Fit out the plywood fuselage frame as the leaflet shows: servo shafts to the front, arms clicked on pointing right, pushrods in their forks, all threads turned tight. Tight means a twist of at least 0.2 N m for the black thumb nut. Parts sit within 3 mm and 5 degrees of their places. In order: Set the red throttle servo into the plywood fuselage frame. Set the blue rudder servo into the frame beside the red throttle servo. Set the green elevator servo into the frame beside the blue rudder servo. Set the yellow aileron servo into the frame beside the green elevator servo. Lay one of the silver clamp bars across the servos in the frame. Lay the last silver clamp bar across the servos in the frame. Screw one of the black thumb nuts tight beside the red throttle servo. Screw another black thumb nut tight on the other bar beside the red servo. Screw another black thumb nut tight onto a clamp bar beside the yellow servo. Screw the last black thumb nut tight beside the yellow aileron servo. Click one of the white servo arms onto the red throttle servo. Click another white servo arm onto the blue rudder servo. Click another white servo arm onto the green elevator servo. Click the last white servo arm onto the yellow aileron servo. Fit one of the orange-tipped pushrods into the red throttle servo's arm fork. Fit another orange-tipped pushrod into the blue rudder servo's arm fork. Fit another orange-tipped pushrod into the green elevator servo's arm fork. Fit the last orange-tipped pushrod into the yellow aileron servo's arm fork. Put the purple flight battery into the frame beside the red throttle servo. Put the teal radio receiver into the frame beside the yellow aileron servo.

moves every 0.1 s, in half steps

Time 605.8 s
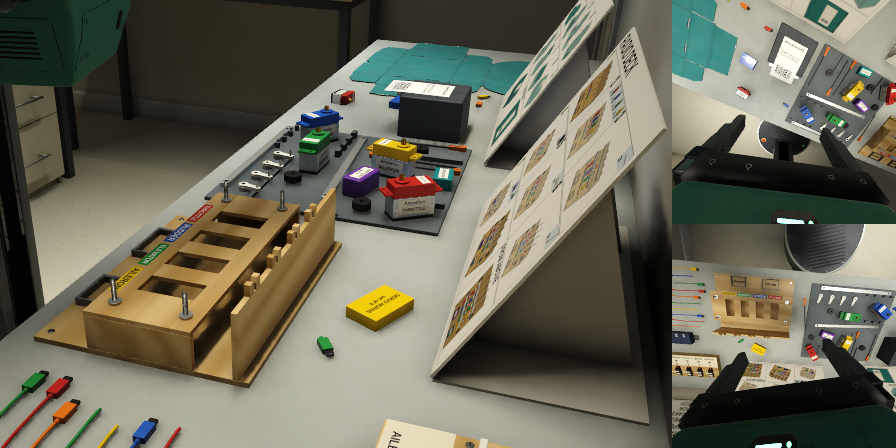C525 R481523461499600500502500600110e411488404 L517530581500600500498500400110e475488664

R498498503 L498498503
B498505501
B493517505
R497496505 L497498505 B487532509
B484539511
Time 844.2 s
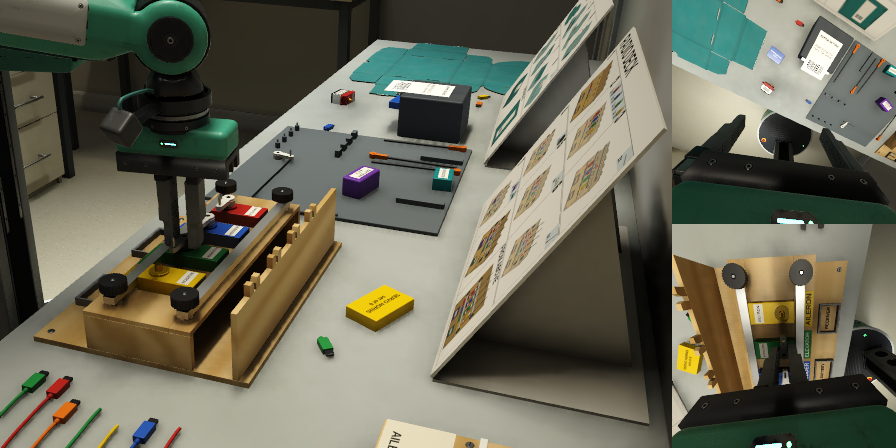C525 R465590426500600500401500515014e375518413 L509530604500600499501499400110e465488684

R497530501
R499532502
R499534502
hold
hold
R497522501
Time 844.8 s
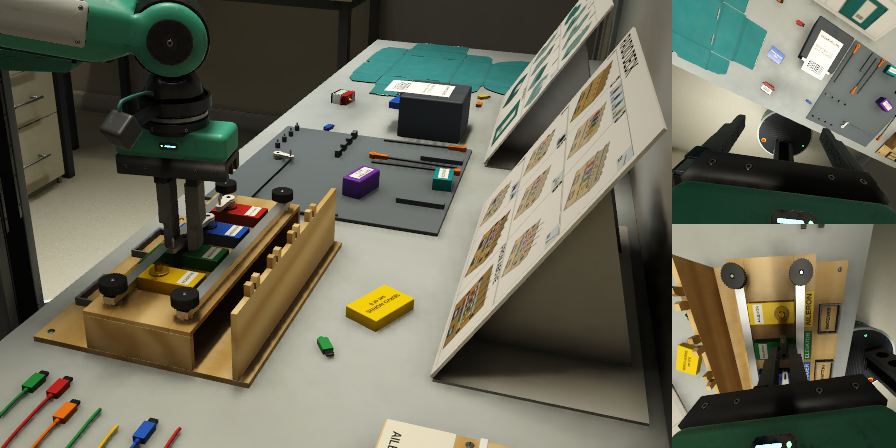C525 R465590426500600499401500514014e375518413 L509530604500600499501499400110e465488684

R497514501
R499506502
R499500502
R499496502
R499492502
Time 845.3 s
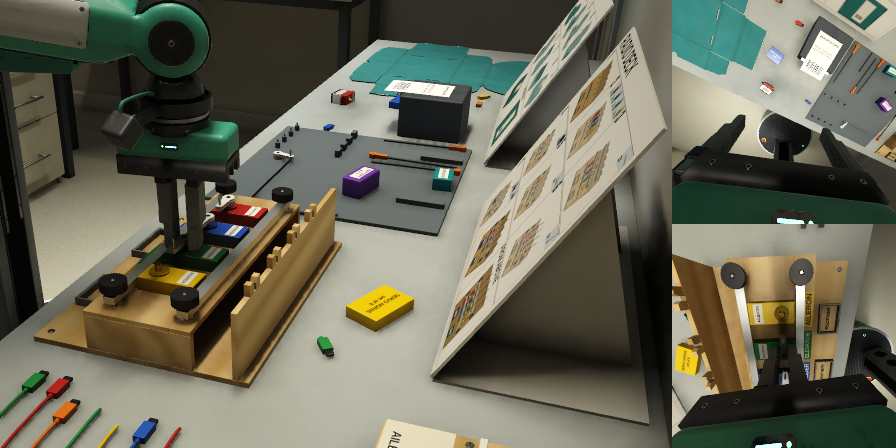C525 R465590426499600500401499514014e375518413 L510530603500600500502500400110e465488684

hold
hold
R499492502500500500510
hold
hold
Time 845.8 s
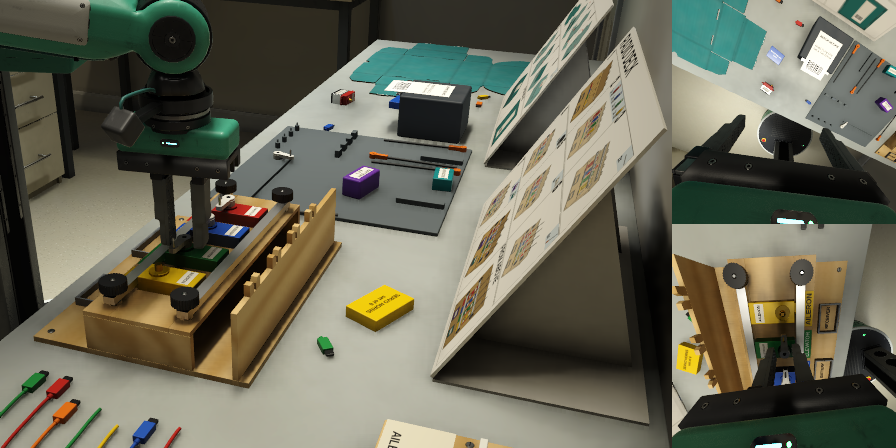C525 R465589426499600500401499514024e375518413 L510530604500600500502500400110e464488685

hold
R497492501
R497478501
R499464513498496499500
R502460532498492499500
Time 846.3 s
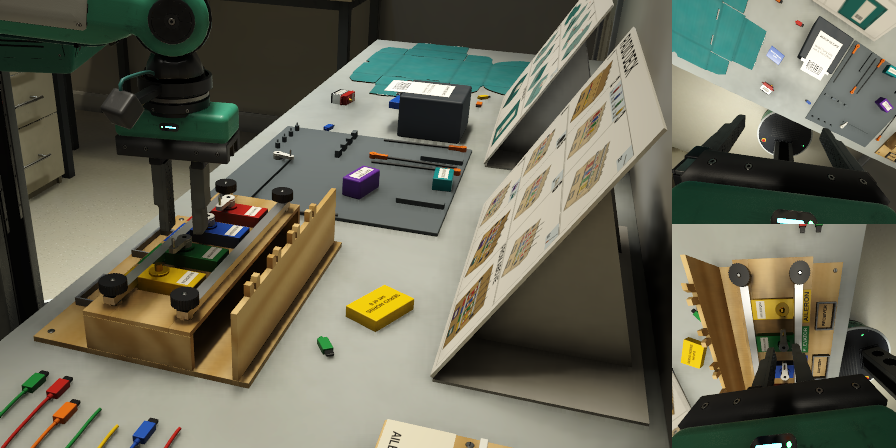C525 R465585428500600500401500513024e375517413 L510530603500600500502500400110e465488685

R506462558500482500500
R512470592500472500500
R516478615500464500503
R517484628500460500500
R518490631500460500500
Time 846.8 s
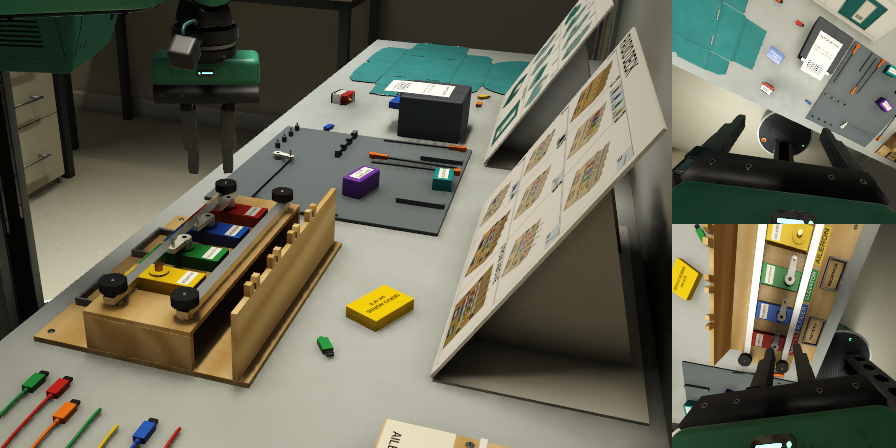C525 R469579454500600499401500484027e385523412 L510530603500600500502500400110e464488685

R520494632500458500500
R521498633502458501500
R521502633502458501500e627556522
R521506633500458500500e631552532
R520508632500458500500
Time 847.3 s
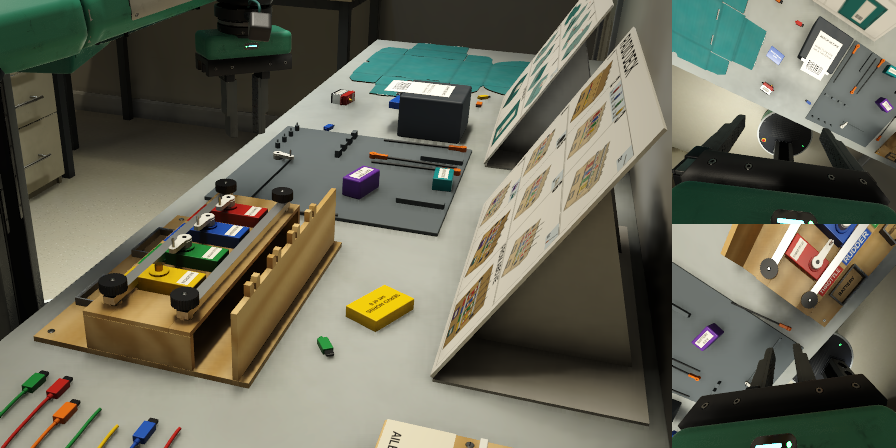C525 R475580489499600499415499448027e415537416 L510530603500600500502500400110e464488684

R520514632500460500500
R519518629500460500500
R519526629500460500500
R518534626500460500500
R513544612501464498500
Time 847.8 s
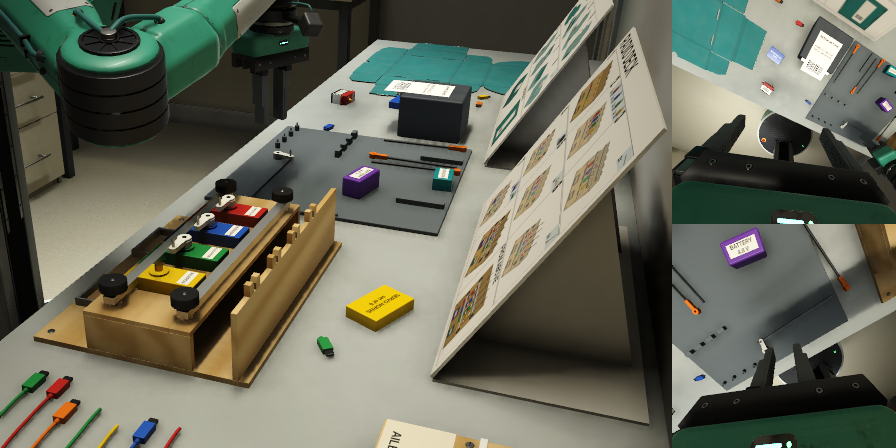C525 R481587522499600498439498421027e448550436 L510530604500600500502500400110e464488684

R510550586501472498500
R506548555501482498500
R502538527
R499524509e502506504
R499510502502500501500
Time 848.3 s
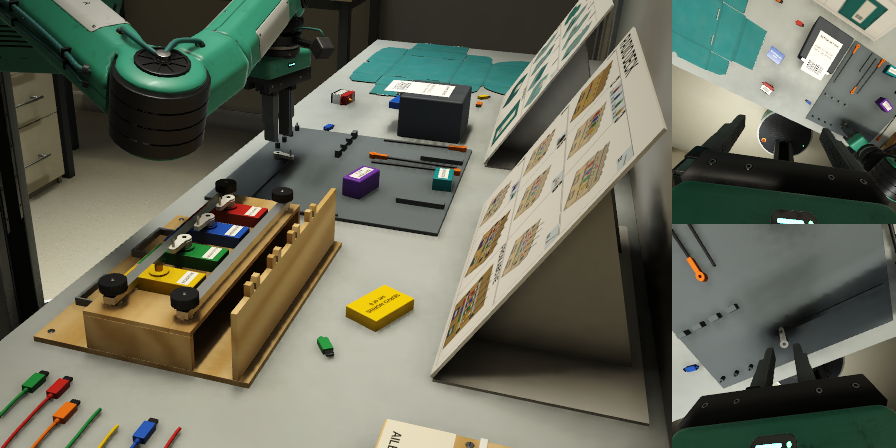C525 R482597532500600499448499414027e456557446 L510530604500600500502500400110e464488685

hold
R498498499500500500500
hold
R497502501
R499508502
R499518502
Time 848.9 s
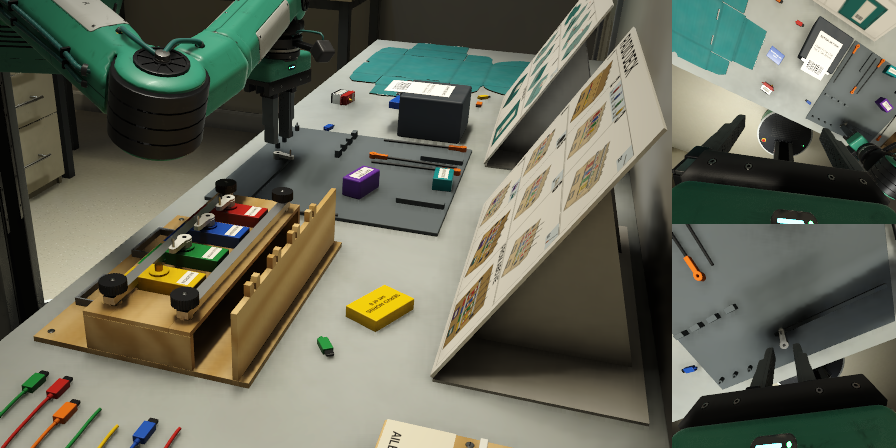C525 R482598532499600499448499414027e456557446 L510530604500600500502500400110e464488685

R498528499
R497530501
R497522501
R497512501
R498508499
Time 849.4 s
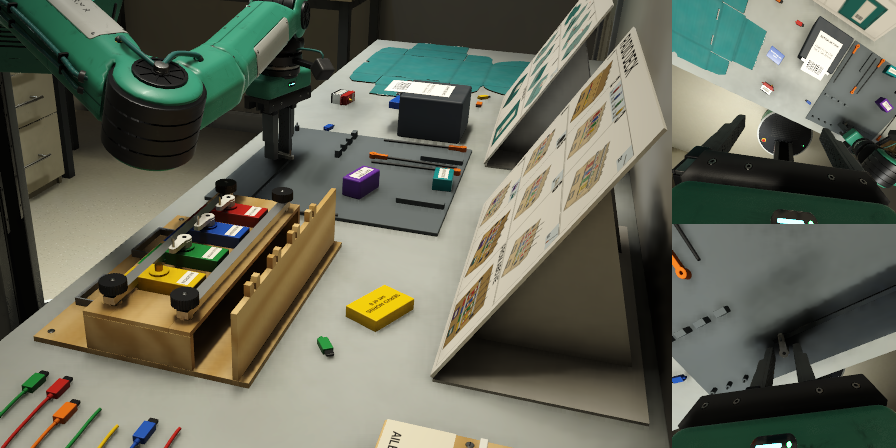C525 R482604532499600499448499414027e455560446 L510530604500600500502500400110e464488684

hold
hold
R499498502500500500473
hold
hold
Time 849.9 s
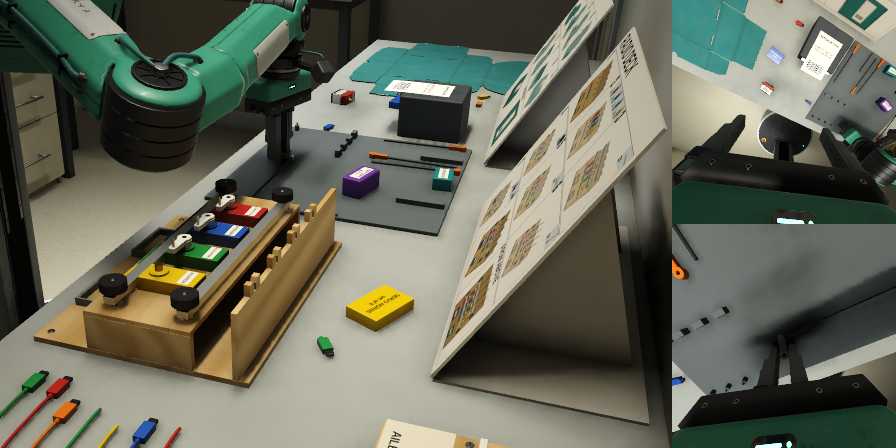C525 R482605532499600499448499414014e455560446 L510530604500600500502500400110e464488684

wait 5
R498498499
hold
hold
R497500501
hold
R497496501
R497484498
R498468492501502498500
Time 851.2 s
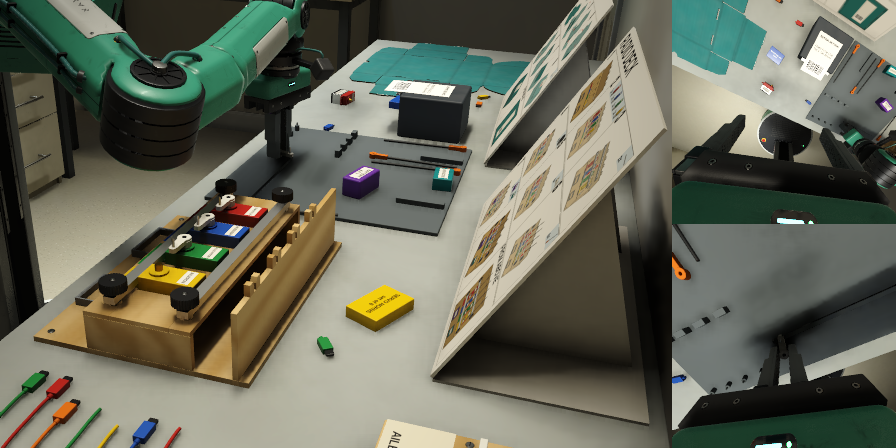C525 R482603532499600499448499414014e454560445 L510530604500600500502500400110e464488685

R495450471500510500500
R489438446500518500500
R484436415500526500500
R480444391500534500500
R477456378499538502500
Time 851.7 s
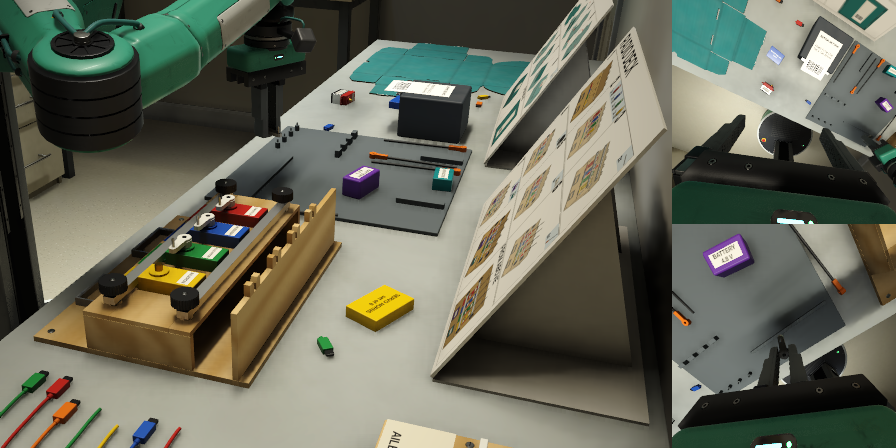C525 R479588512500600500431500428014e443550432 L510530604500600500501500400110e464488685

R476466375499540502500
R475472374500540500500
R473476373500540500500
R474480371497540501500
R474484371497542501500
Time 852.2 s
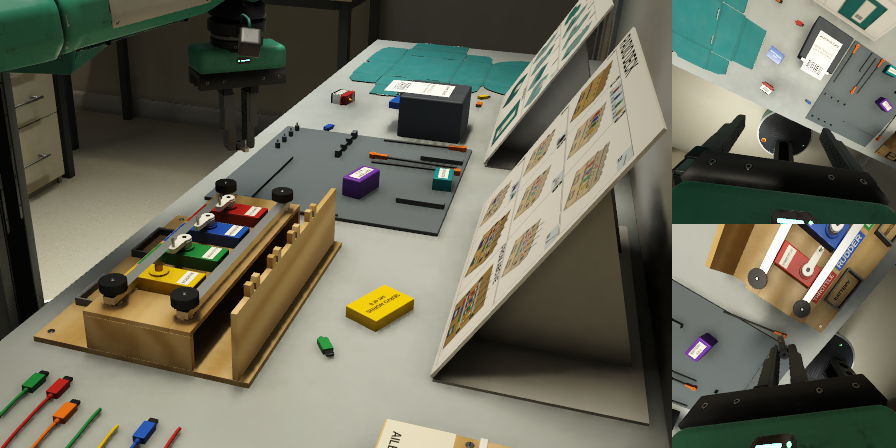C525 R472582478499600499409499458014e410536415 L509530603500600500502500400110e464488684

R476486372500542500500
R476488372500542500500
R475492374498540499500
R474496371498540499500e414456503
R477498370498540499500
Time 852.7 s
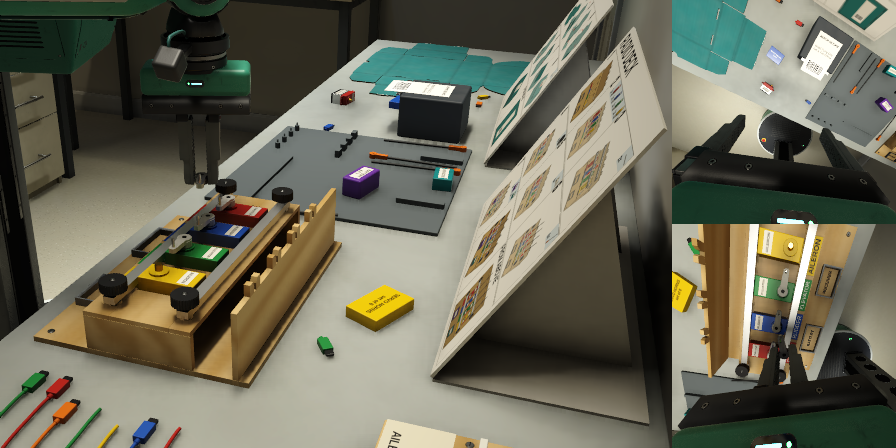C525 R466580443499600500400499494014e381521413 L510530603500600500502500400110e464488685

R478500371500540500500
R477504378499540502500
R479506389497536501500
R484510415498528499500
R489514442498518499500
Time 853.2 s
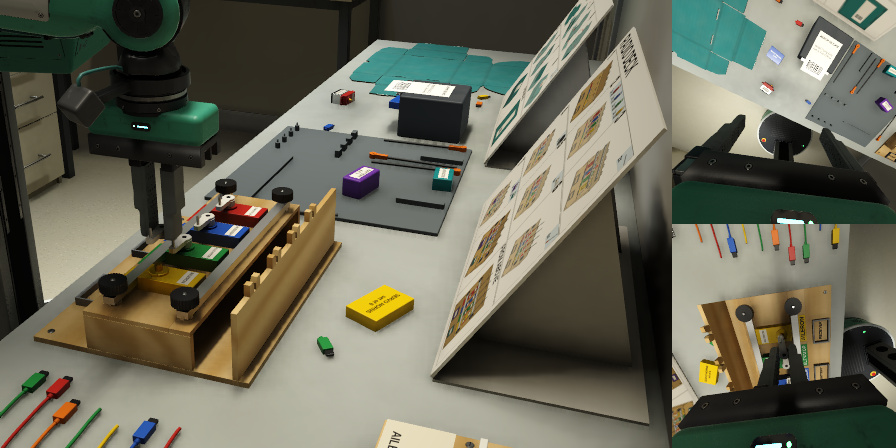C525 R462583415499600500403499525014e370515414 L510530603500600500502500400110e465488685

R493520472498510499500
R497524493
R499516502
hold
hold
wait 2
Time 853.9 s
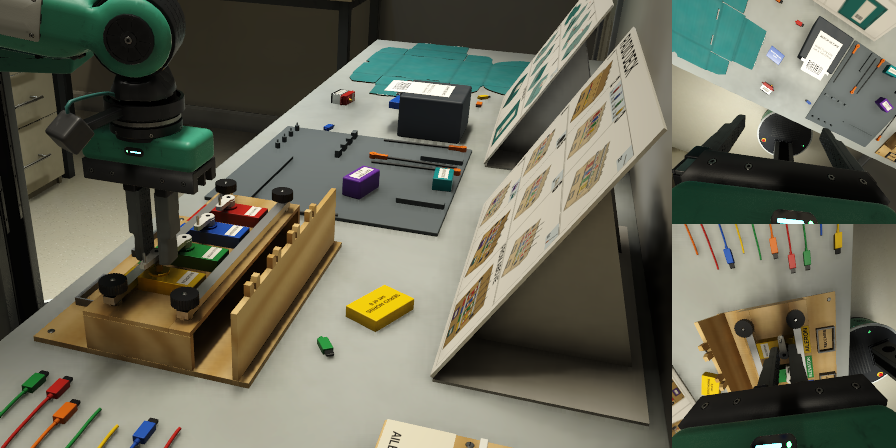C525 R461587413500600499404500528014e370514414 L510530603500600500502500400110e464488685

hold
R500496504
hold
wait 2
R497500501
R496504502
